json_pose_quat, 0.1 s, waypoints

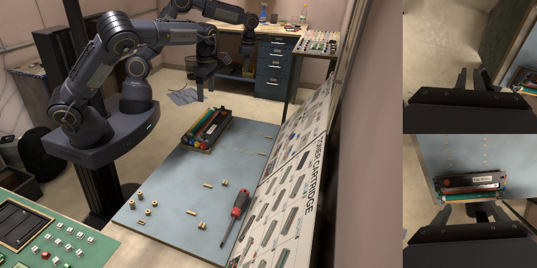R 428 127 196, 0 0 -100, 0 -100 0, 90. L 479 503 175, 0 0 -100, 18 -98 0, 16. Base. Camera 818 -738 636, -36 75 -55, 91 42 -2
{"right": {"position": [0.428, 0.127, 0.196], "rotation": [0.000, -1.000, -0.002, 0.002], "gripper": 0.090}, "left": {"position": [0.479, 0.503, 0.175], "rotation": [0.000, 0.996, 0.093, -0.001], "gripper": 0.016}, "base": [0.000, 0.000, 0.000]}

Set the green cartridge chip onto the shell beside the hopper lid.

{"done": true}
